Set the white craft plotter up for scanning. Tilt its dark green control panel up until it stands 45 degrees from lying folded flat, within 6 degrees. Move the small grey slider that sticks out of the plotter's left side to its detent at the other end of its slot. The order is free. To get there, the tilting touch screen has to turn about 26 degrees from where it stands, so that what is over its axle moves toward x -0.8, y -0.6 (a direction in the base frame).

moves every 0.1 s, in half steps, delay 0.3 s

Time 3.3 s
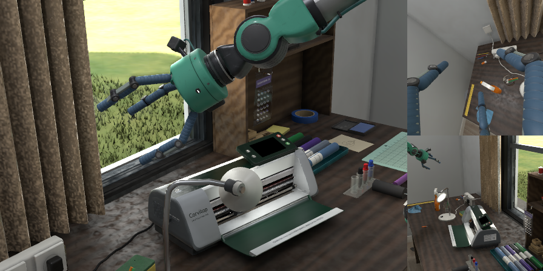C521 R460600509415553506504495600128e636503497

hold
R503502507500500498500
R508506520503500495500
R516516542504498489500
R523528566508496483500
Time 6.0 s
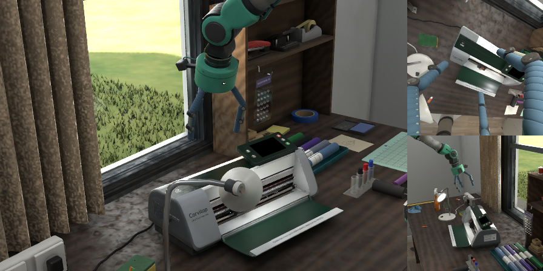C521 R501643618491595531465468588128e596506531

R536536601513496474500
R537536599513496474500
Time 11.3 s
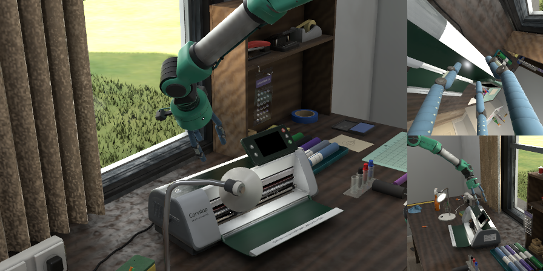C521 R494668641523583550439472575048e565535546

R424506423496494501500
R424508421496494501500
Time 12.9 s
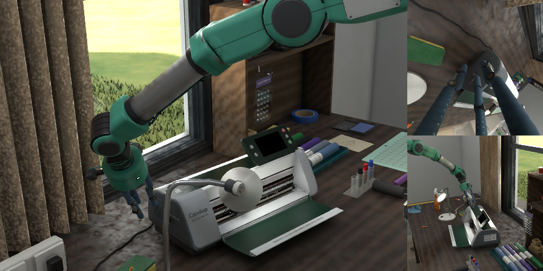C521 R455691601516587547433475570040e542554532

R505510507
R507522514
R512536523
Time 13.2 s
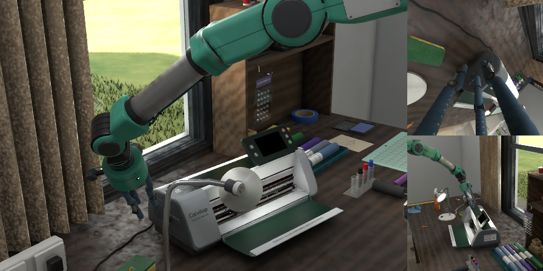C521 R455691601516587547433475570040e542554532

R515542528
R517544528
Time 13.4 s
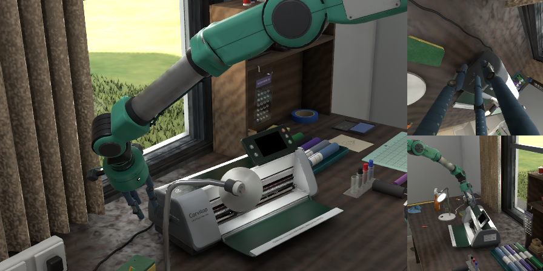C521 R455692602516587547433475570040e542555532

R512536523
R507526516
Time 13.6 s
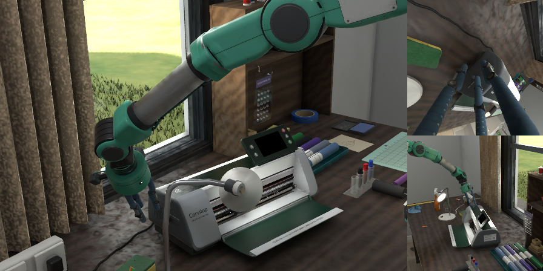C521 R456697605516587546433475570040e542557534

R506518509
R508510500
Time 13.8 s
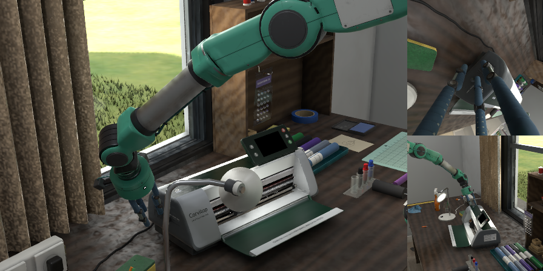C521 R458702609517587546433475570040e541561537

R513504488
R514498480
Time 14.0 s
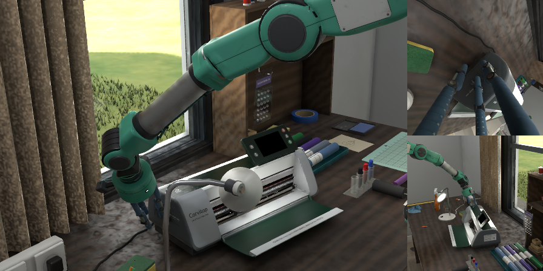C521 R459704610516587546433475570040e541563537

R517498477
R519500475
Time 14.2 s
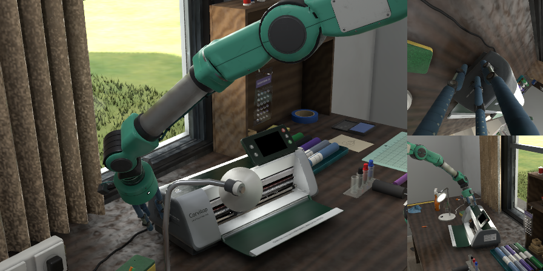C521 R460705609516587546433475570040e542562537

R521500476
R516500481
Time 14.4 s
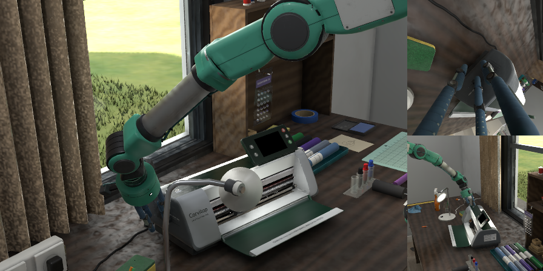C521 R462705606516587547433475570040e543560536

R513500486
R506500493
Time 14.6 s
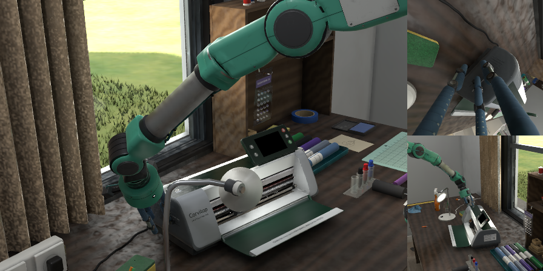C521 R464705604516587547433475570040e544559534

hold
hold
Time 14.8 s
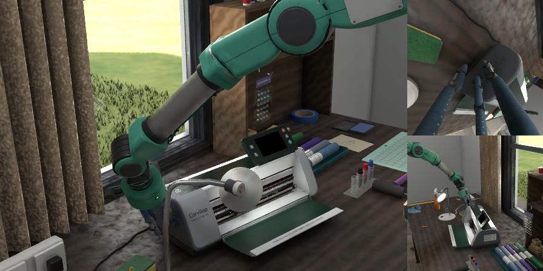C521 R465705602516587547433474570040e545558533

R492492498
R480478496
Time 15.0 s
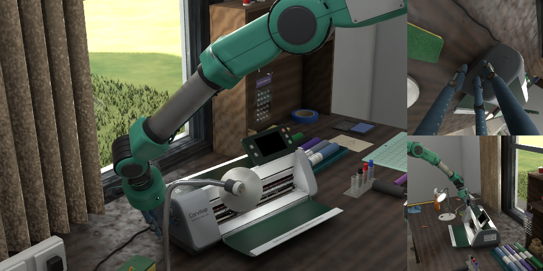C521 R465705602516587547433475570040e545558533

R463454492
R455432493500500500540
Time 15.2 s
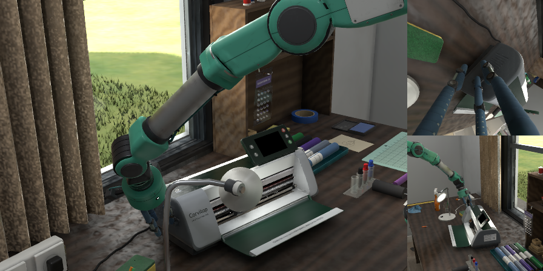C521 R465705602516587547433475570040e545558533

R453414490500500500540
R457408489500500500540
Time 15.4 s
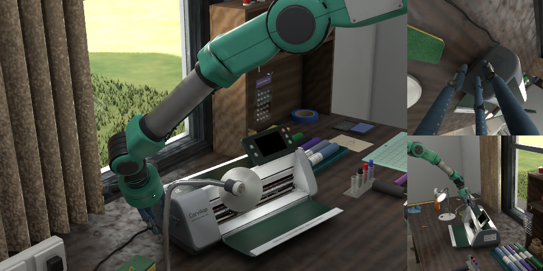C521 R461700601516587547433475570040e544556533

R465416491500502500540
R471432494500502500540
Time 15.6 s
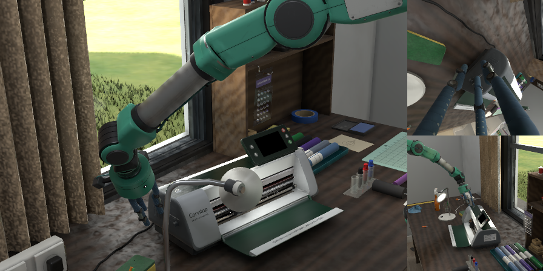C521 R456691600516587547433475570040e543553531

R482456496498500500540
R488472498500500500540
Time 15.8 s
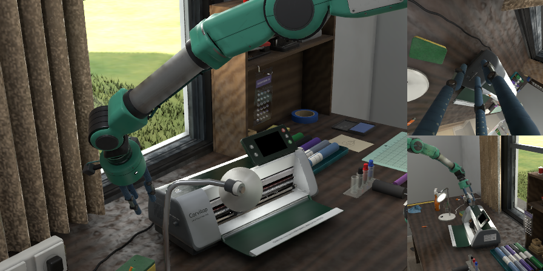C521 R453684599516587547433474570052e542550531

R496488499500500498540
R498496498500500498540
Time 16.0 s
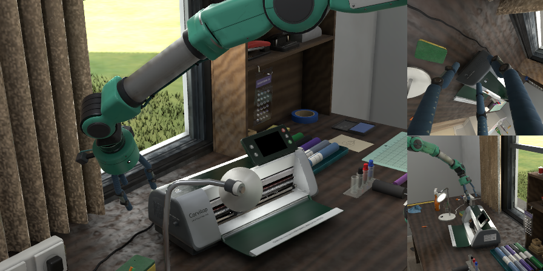C521 R449676599516587546434475570080e542546530

R500500498500500500500
R500498500
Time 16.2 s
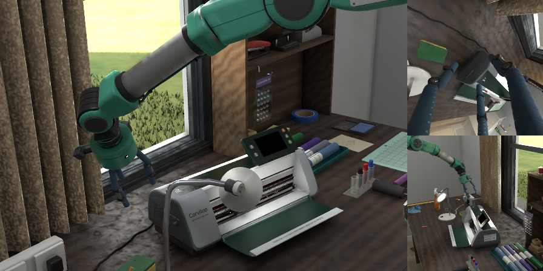C521 R449675598516587547434475570098e542546530

hold
hold
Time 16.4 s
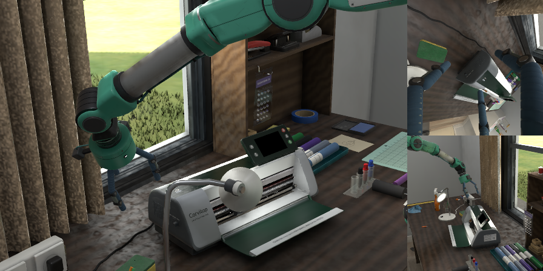C521 R449675598517587547433475570120e542546530

hold
hold
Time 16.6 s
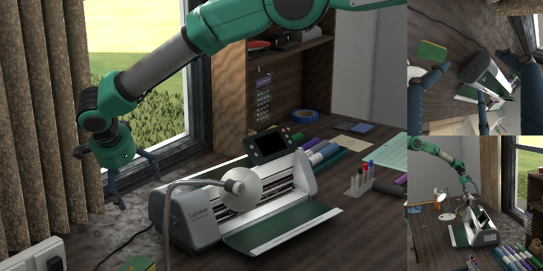C521 R449675598516587547433475570120e542546530

hold
hold
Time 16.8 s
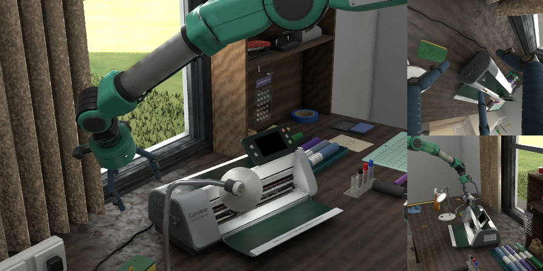C521 R449675598516587547434475570128e542546530

hold
hold
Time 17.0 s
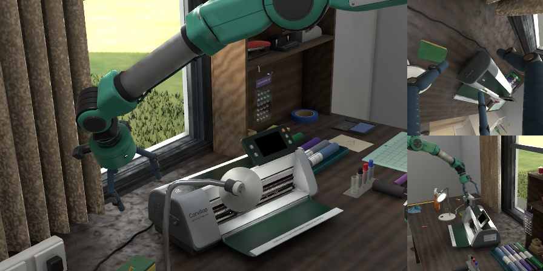C521 R449675598516587547433475570127e542546530

hold
hold
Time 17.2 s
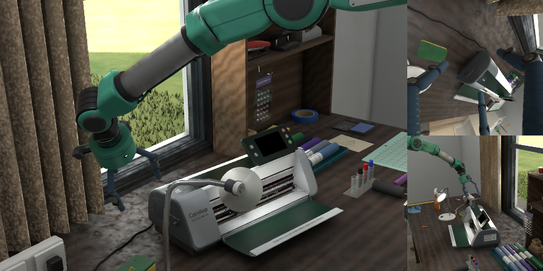C521 R449675598516587547433475570127e542546530

hold
hold
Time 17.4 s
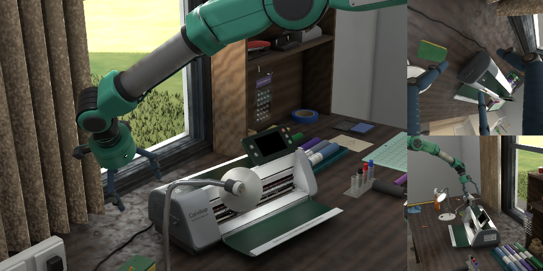C521 R449675598516587547433475570127e542546530

hold
hold
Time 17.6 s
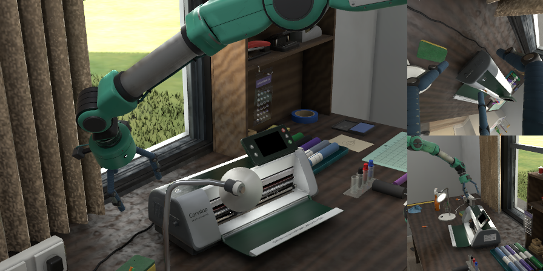C521 R449675598516587547433475570127e542546530

done
